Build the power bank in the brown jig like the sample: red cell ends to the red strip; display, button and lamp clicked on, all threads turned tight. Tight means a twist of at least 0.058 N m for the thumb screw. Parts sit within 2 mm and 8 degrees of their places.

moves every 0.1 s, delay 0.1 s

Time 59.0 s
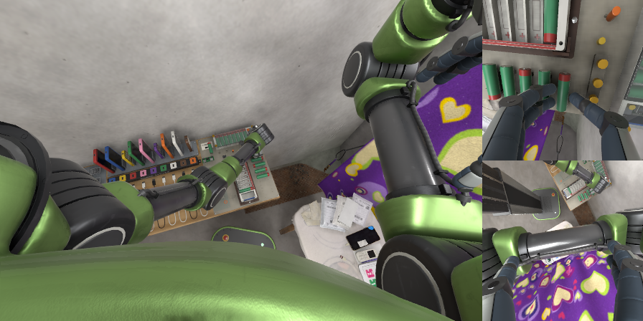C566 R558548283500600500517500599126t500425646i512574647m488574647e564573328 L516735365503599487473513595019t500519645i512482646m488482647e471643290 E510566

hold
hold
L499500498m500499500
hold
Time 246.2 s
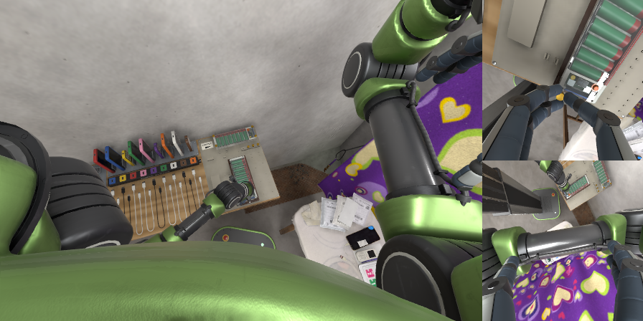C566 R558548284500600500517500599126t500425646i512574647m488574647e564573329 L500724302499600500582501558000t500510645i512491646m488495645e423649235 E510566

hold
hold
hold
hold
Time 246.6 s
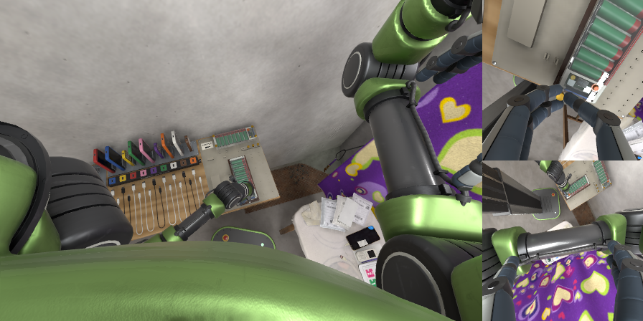C566 R558548284500600500517500599126t500425646i512574647m488574647e564573329 L500724302499600500582501558000t500510645i512491646m488495645e423649235 E510566

hold
hold
hold
hold
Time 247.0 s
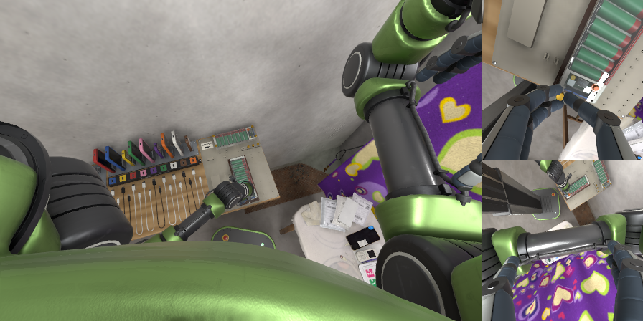C566 R558548284500600500517500599126t500425646i512574647m488574647e564573329 L500724302499600500582501558000t500510645i512491646m488495645e423649235 E510566

hold
hold
hold
hold
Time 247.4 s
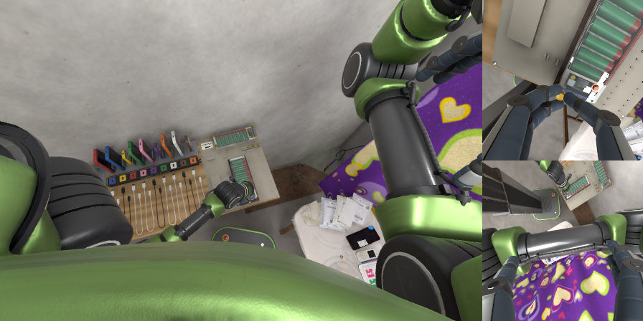C566 R558548284500600500517500599126t500425646i512574647m488574647e564573329 L500724302499600500582501558000t500510645i512491646m488495645e423649235 E510566

hold
hold
hold
hold
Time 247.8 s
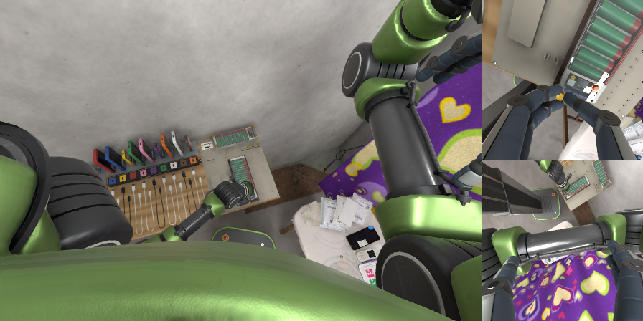C566 R558548284500600500517500599126t500425646i512574647m488574647e564573329 L500724302499600500582501558000t500510645i512491646m488495645e423649235 E510566

hold
hold
hold
hold
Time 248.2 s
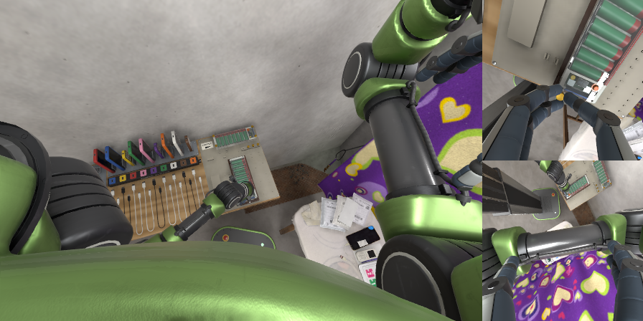C566 R558548284500600500517500599126t500425646i512574647m488574647e564573329 L500724302499600500582501558000t500510645i512491646m488495645e423649235 E510566

hold
hold
hold
hold
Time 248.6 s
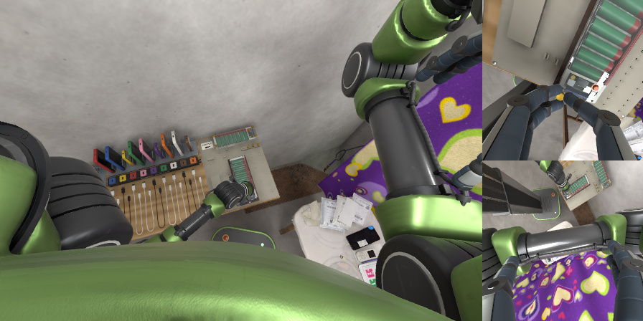C566 R558548284500600500517500599126t500425646i512574647m488574647e564573329 L500724302499600500582501558000t500510645i512491646m488495645e423649235 E510566

hold
hold
L500502500
L500504500
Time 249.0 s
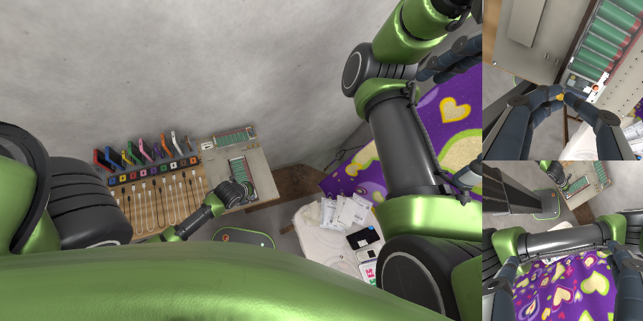C566 R558548284500600500517500599126t500425646i512574647m488574647e564573329 L500724302499600500582501558000t500510645i512491646m488495645e423649235 E510566

L500505500
L500505500
hold
hold
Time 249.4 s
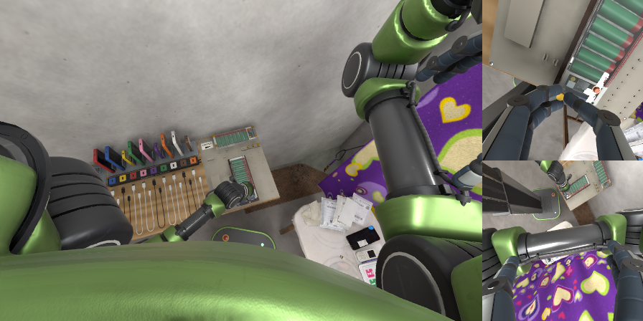C566 R558548284500600500517500599126t500425646i512574647m488574647e564573329 L500726302499600500582501558000t500510645i512491646m488495645e424650235 E510566

hold
hold
hold
hold
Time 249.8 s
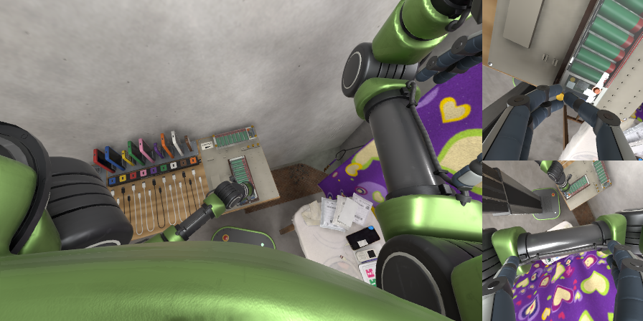C566 R558548284500600500517500599126t500425646i512574647m488574647e564573329 L500726302499600500582501558000t500510645i512491646m488495645e424650235 E510566

L500500499
L500501499
L500502499
L500502499
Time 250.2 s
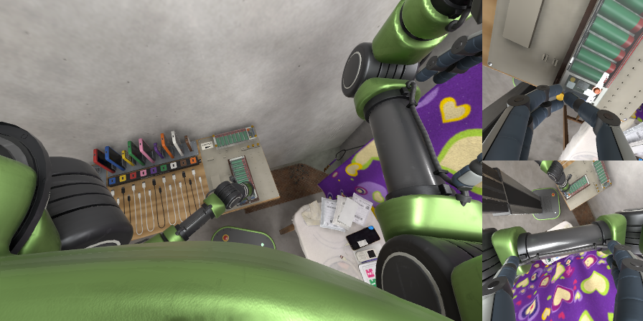C566 R558548284500600500517500599126t500425646i512574647m488574647e564573329 L500727302499600500582501558000t500510645i512491646m488495645e424650235 E510566

L500502498
hold
L500501498
hold
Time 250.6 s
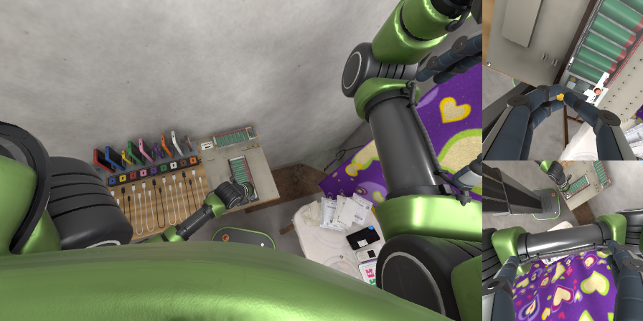C566 R558548284500600500517500599126t500425646i512574647m488574647e564573329 L500727302499600500582501558000t500510645i512491646m488495645e424650236 E510566

L500502499t500496499i500507497m500502499
hold
L500503499t500494498i500508497m500503499
L500503498t500493497
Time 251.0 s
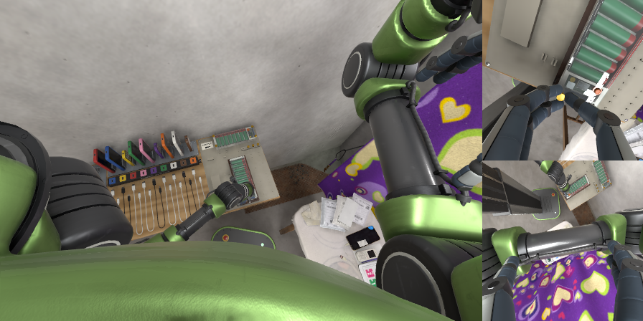C566 R558548284500600500517500599126t500425646i512574647m488574647e564573329 L500727302500600500582500558000t500511646i512492646m488496645e424650236 E510566

L500499499t500491496i500506498
L500497499
Lt500492497m500504498
hold
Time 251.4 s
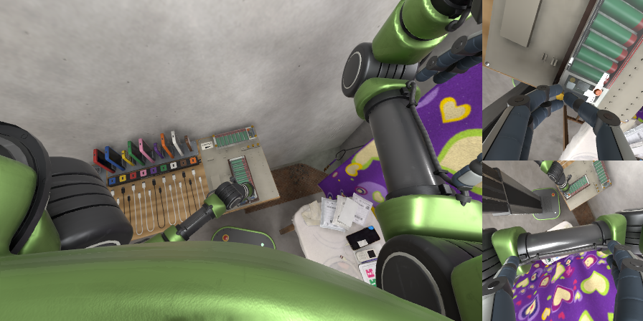C566 R558548284500600500517500599126t500425646i512574647m488574647e564573329 L500727302499600500582501558000t500509645i512491646m488495646e424650236 E510566

hold
hold
hold
L500500499
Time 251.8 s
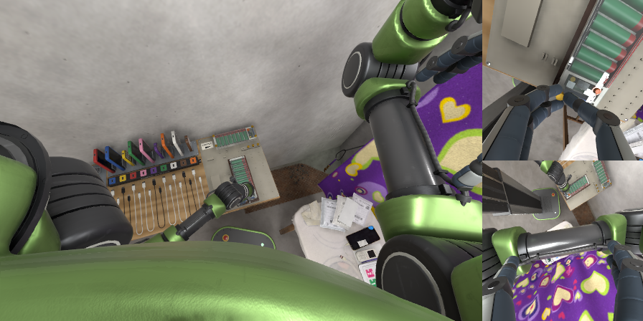C566 R558548284500600500517500599126t500425646i512574647m488574647e564573329 L500727302499600500582501558000t500509645i512491646m488495645e424650236 E510566

hold
L501500500
hold
hold
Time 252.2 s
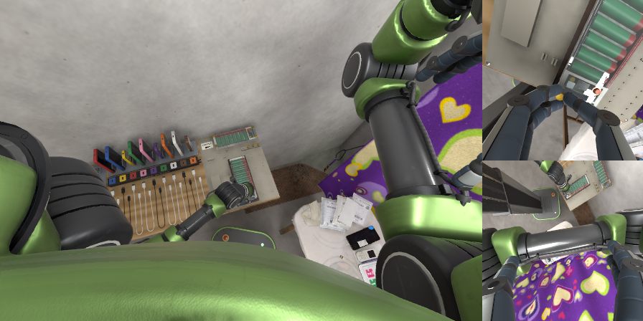C566 R558548284500600500517500599126t500425646i512574647m488574647e564573329 L500727302499600500582501558000t500509645i512491646m488495645e424650236 E510566

L500500499
L500501499
hold
L500501499
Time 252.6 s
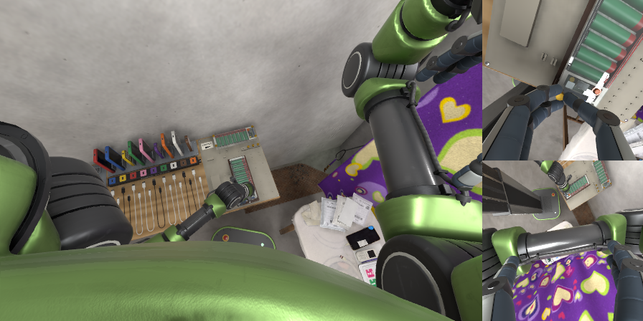C566 R558548284500600500517500599126t500425646i512574647m488574647e564573329 L500728302499600500582501558000t500509645i512491646m488495645e424650236 E510566

L500501499
hold
hold
L500500499
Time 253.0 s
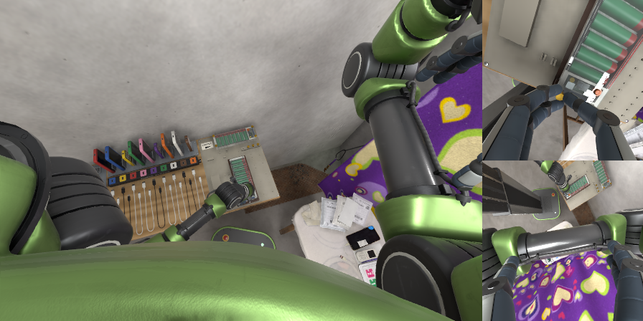C566 R558548284500600500517500599126t500425646i512574647m488574647e564573329 L500728302499600500582501558000t500509645i512491646m488495645e424650236 E510566

hold
hold
L501500499501504499500
L502500499501509498500
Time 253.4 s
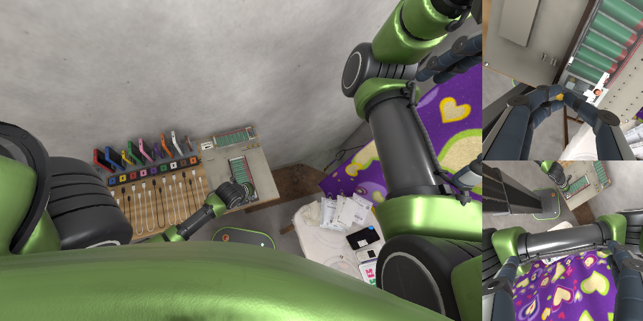C566 R558548284500600500517500599126t500425646i512574647m488574647e564573329 L500728302500600500582500557000t500509645i512491646m488495645e424650236 E510566

L502500499501517498500
L503500499501524499500t500494497i500506498m500502499
L502500498501533499500t500495498
L502499497501542499500t500494497
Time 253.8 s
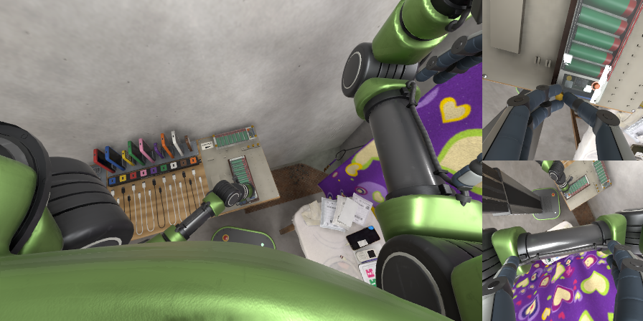C566 R558548284500600500517500599126t500425646i512574647m488574647e564573329 L501728302501600501594499535000t500508645i512490646m488495645e426650235 E510566

L502499497500550499500i500507497m500504498
L501499497500556499500
L500500497499559500500
L499500497499560500500m500504499
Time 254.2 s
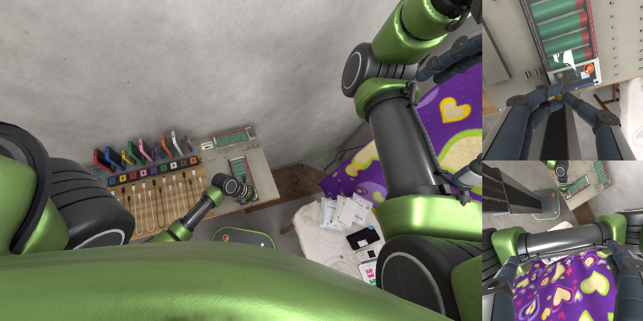C566 R558548284500600500517500599126t500425646i512574647m488574647e564573329 L501728301502600500594499466000t500508644i512490646m488495645e433652238 E510566

L499500497499560500500
L499500497500560500500
L498500497500558501500
L498500498500554501500
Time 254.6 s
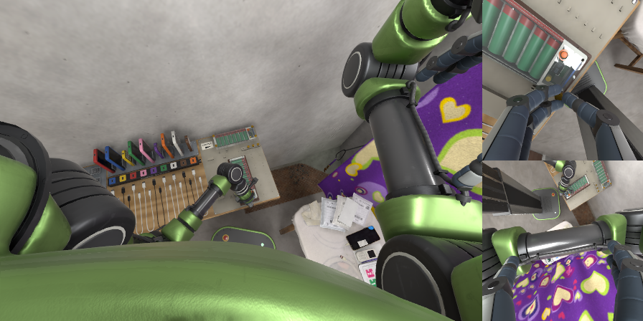C566 R558548284500600500517500599126t500425646i512574647m488574647e564573329 L500728300501600500551499414000t500508644i512490646m488495646e439654247 E510566

L498500499500547501500
L499500499500538501500
L499500499501526501500
L500500499501514501500
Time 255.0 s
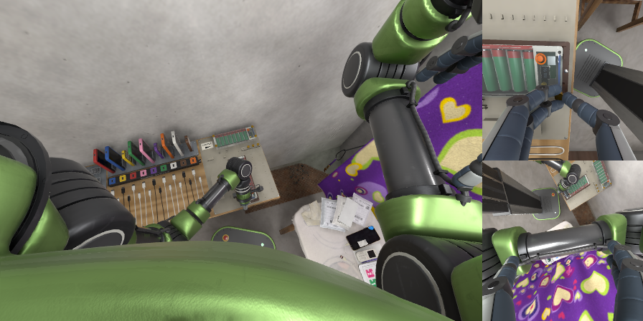C566 R558548284500600500517500599126t500425646i512574647m488574647e564573329 L500728300501600499514499401000t500508644i512490646m488495645e443654252 E510566

hold
L500500499500502501500
hold
hold
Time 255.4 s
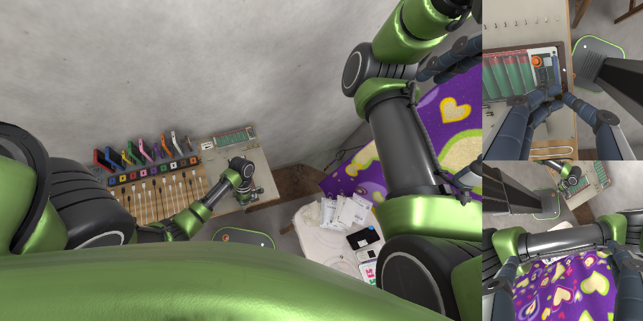C566 R558548284500600500517500599126t500425646i512574647m488574647e564573329 L500728300501600499508499400000t500508644i512490646m488495646e444654253 E510566

hold
hold
hold
hold
